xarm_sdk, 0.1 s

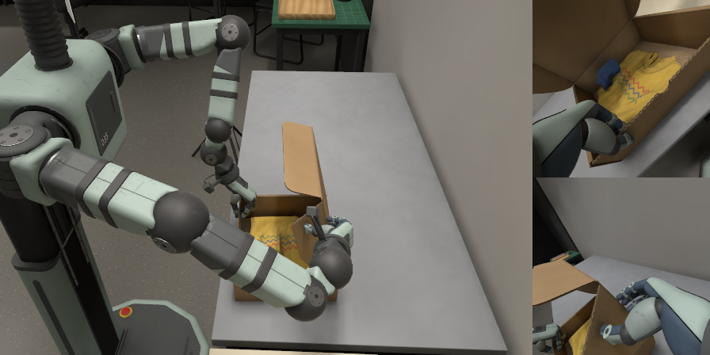R 578 -124 1046, -50 75 -44, 86 47 -18, 44, tips 12 12 104, 17 68 105, 4 70 105, -11 66 102. L 385 107 845, -18 -11 -98, -98 -3 19, 0, tips 12 -33 104, 16 -43 106, 4 -44 105, -11 -43 102. Base. Camera 504 -791 1702, -4 78 -63, 100 5 0
right.set_servo_cartesian([578.4, -123.5, 1045.8, -157.8, -61.9, 98.8])
right.set_gripper_position(468)
right.move_thumb(12.5, 11.9, 104.4)
right.move_index(17.5, 68.0, 105.2)
right.move_middle(3.6, 69.9, 104.6)
right.move_ring(-10.6, 65.7, 102.1)
left.set_servo_cartesian([385.5, 107.2, 845.4, 169.2, -5.7, -87.4])
left.set_gripper_position(0)
left.move_thumb(12.1, -32.7, 104.2)
left.move_index(16.4, -43.2, 105.6)
left.move_middle(3.7, -44.0, 105.2)
left.move_ring(-10.9, -43.4, 101.8)
base.move(0.0, 0.0, 0.0)

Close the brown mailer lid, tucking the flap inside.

right.set_servo_cartesian([567.7, -123.2, 1044.9, -162.0, -61.7, 102.5])
right.set_gripper_position(438)
right.move_thumb(13.2, 13.9, 104.1)
right.move_index(17.5, 66.6, 105.2)
right.move_middle(3.9, 68.3, 104.4)
right.move_ring(-10.7, 64.8, 102.1)
left.set_servo_cartesian([385.8, 106.9, 844.9, 169.2, -5.7, -87.4])
left.set_gripper_position(5)
left.move_thumb(14.1, -52.6, 95.4)
left.move_index(16.5, -32.4, 101.3)
left.move_middle(3.4, -40.8, 104.0)
left.move_ring(-10.3, -39.8, 100.2)
base.move(0.0, 0.1, 0.0)
